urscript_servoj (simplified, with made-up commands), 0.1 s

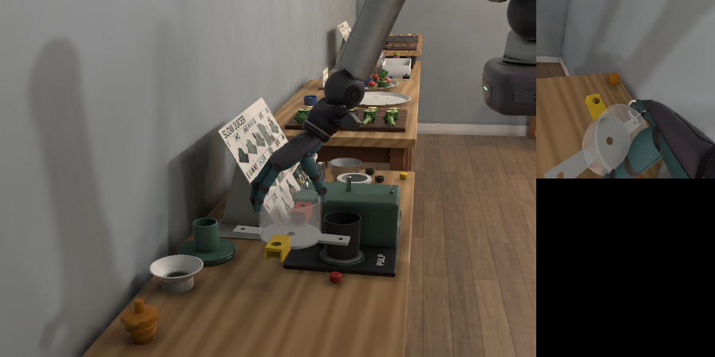R joints -39 57 -5 98 3 -12 4, 516 325 185, 0 0 -100, 87 50 0, 96, tips 16 -15 121, 21 115 119, 4 112 123, -13 107 121, -28 104 102. Torso joints 840. Base. Camera 275 1449 603, 23 -92 -30, -97 -24 -3
servoj([-0.6735, 0.9879, -0.0818, 1.7104, 0.0502, -0.2014, 0.0767])
rq_move(0)
set_thumb([0.016, -0.015, 0.121])
set_index([0.021, 0.115, 0.119])
set_middle([0.004, 0.112, 0.123])
set_ring([-0.013, 0.107, 0.121])
set_little([-0.028, 0.104, 0.102])
set_torso([0.840])
set_base([0.000, 0.000, 0.0000])

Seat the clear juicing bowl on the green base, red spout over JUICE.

servoj([-0.5016, 0.8327, 0.0011, 1.9076, -0.0756, -0.2482, 0.0465])
set_thumb([0.012, 0.005, 0.124])
set_index([0.020, 0.095, 0.125])
set_middle([0.005, 0.096, 0.126])
set_ring([-0.012, 0.103, 0.122])
set_base([0.000, 0.000, -0.0002])
